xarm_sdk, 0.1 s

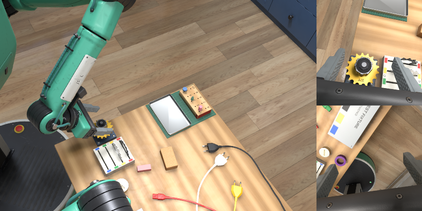R 614 -322 275, 0 0 -100, 0 -100 0, 110. L 452 35 102, 50 53 -68, 72 -69 -1, 79. Camera 692 -464 1019, -8 55 -83, 97 25 7
right.set_servo_cartesian([613.6, -321.9, 274.9, -179.9, 0.1, 0.0])
right.set_gripper_position(850)
left.set_servo_cartesian([451.7, 35.5, 102.0, -179.2, -46.9, 45.5])
left.set_gripper_position(614)

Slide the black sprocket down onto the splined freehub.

right.set_servo_cartesian([614.1, -322.0, 274.6, -180.0, 0.1, 0.0])
left.set_servo_cartesian([471.6, 34.2, 108.1, -179.0, -32.1, 45.4])
